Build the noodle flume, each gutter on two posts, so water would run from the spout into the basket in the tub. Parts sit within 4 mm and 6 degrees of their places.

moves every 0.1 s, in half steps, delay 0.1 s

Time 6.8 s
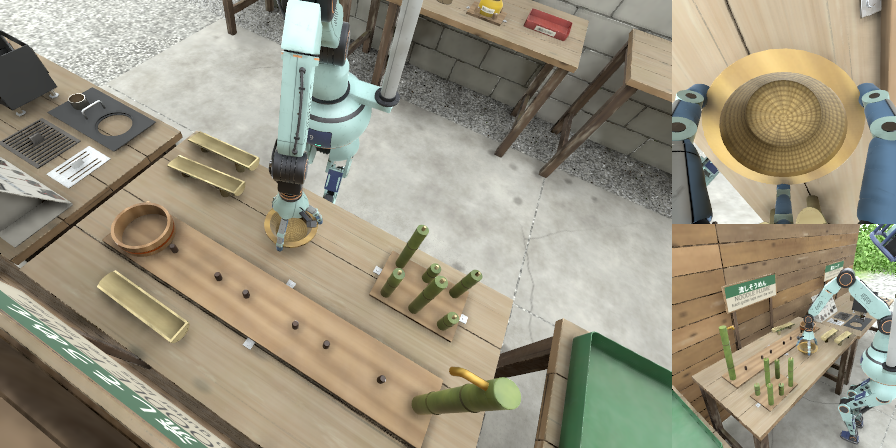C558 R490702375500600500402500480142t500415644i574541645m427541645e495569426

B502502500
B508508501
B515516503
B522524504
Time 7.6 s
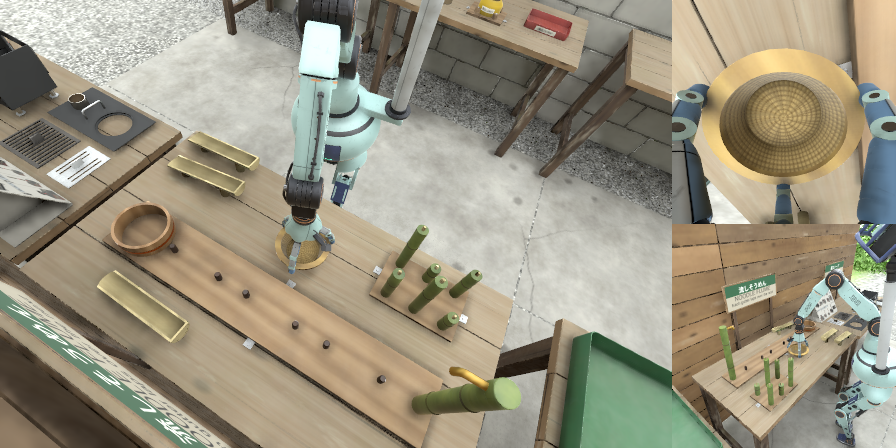C558 R501702356500600500402500478142t500415644i574541645m427541645e504569409

Rt500514505i485489506 B517518503
B509510501
R499498503
hold
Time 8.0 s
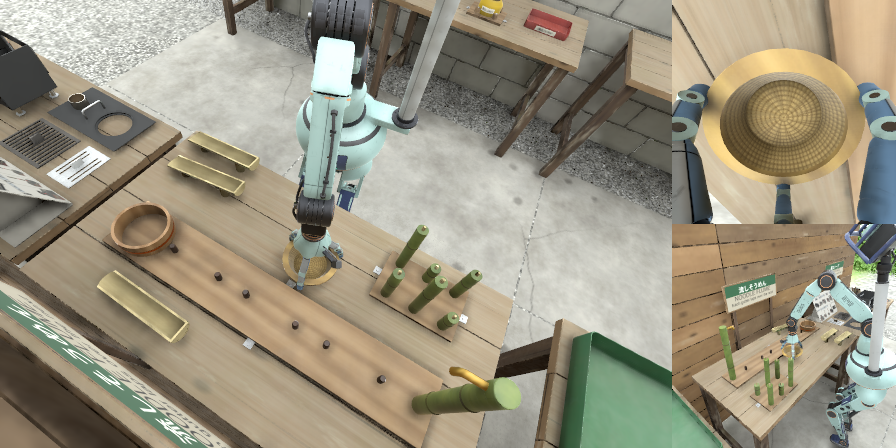C558 R506702348500600500402500478142t500415644i574541645m427541645e510569399

hold
Rm513491505
hold
hold
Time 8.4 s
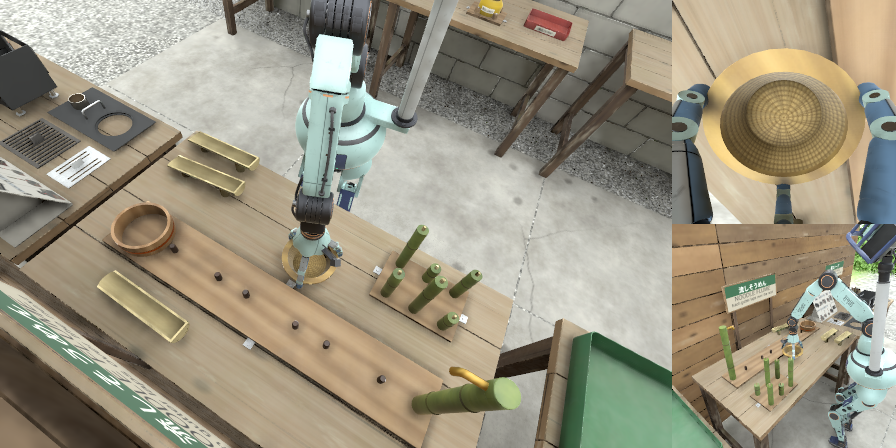C558 R506702348500600500402500478142t500415645i574541645m427541645e509569399

hold
R474496507500506500500
R444492512500512500500
R418490519500518500500
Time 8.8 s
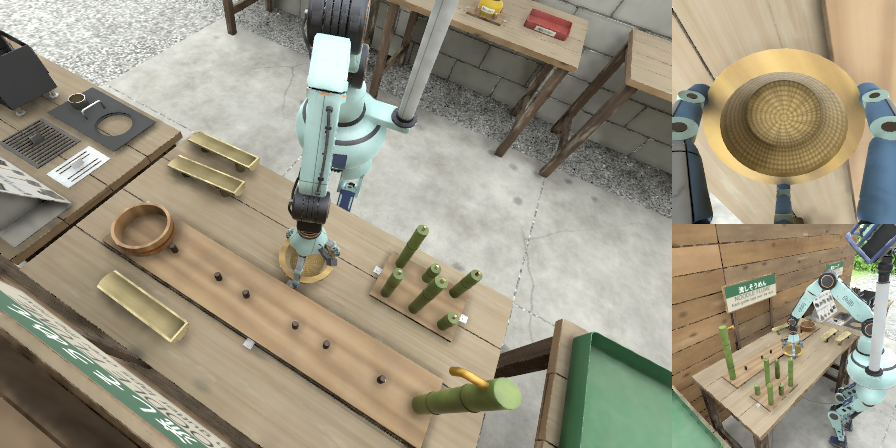C558 R502701349500600500402500481142t500415645i574541645m427541645e508568399

R402488524500522500500
R398486524500524500500
R396486525500524500500
R396486525501524502500t501515505m512491505
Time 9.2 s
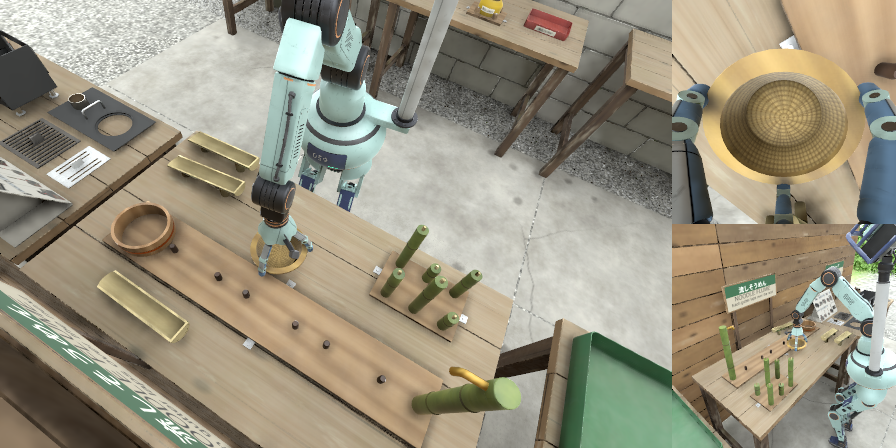C558 R484699353501600499400501495142t500415645i574541645m427541645e499567403

R397486522501524502500
R396488525501522502500
R396488525501522502500
R396488525500524500500
